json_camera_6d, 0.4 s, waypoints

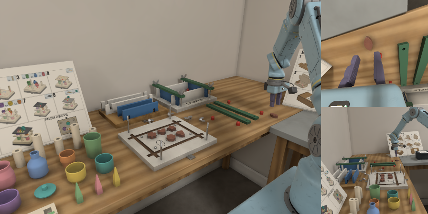R 502 -15 1016, 5 94 34, -85 21 -47, 33. Camera 1251, -1 -92 -39
{"arm": {"position": [0.502, -0.015, 1.016], "rotation": [0.516, 0.264, -0.815, -0.855, 0.211, -0.474], "gripper": 0.033}}

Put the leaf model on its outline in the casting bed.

{"arm": {"position": [0.509, 0.032, 1.033], "rotation": [0.455, 0.342, -0.822, -0.890, 0.184, -0.416], "gripper": 0.033}}
